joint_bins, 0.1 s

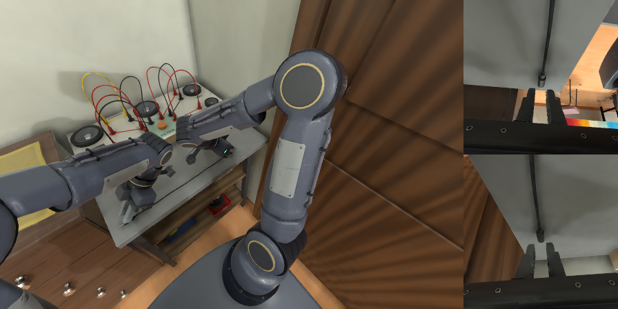R joints -3 18 9 117 -64 78 -47, 390 -324 37, 4 -65 -76, 100 5 0, 17. L joints -42 43 2 95 -38 94 -25, 371 63 38, -4 65 -76, -100 -6 0, 17. Torso joints 298. Base. Camera 33 -48 547, 50 -39 -77, -62 -79 0

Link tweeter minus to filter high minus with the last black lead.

128 128 128 128 128 128 128 39 128 128 128 128 128 128 128 39 128 128 128 128
